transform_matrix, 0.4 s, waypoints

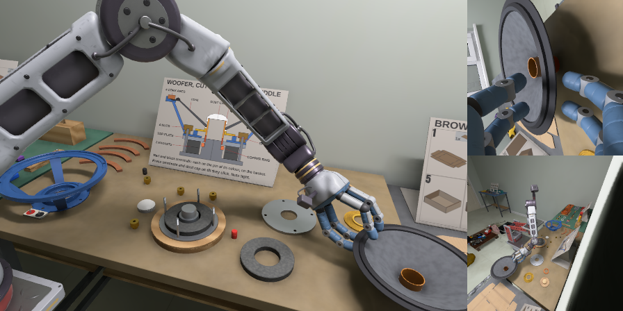R 630 -665 89, -38 -75 -55, 20 51 -84, 38, tips 18 -27 147, 18 27 147, -18 27 147, -18 -27 146. Base. Camera 108 -517 488, 87 21 -45, 26 -96 5
matrix: -0.904 0.201 -0.376 0.630 0.425 0.509 -0.749 -0.665 0.041 -0.837 -0.546 0.089; gripper: 0.038; thumb: 0.018 -0.027 0.147; index: 0.018 0.027 0.147; middle: -0.018 0.027 0.147; ring: -0.018 -0.027 0.146
base: 0.000 0.000 0.000

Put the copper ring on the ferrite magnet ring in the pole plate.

matrix: -0.908 0.318 -0.274 0.698 0.418 0.737 -0.531 -0.609 0.033 -0.597 -0.802 0.119; index: 0.018 0.028 0.147
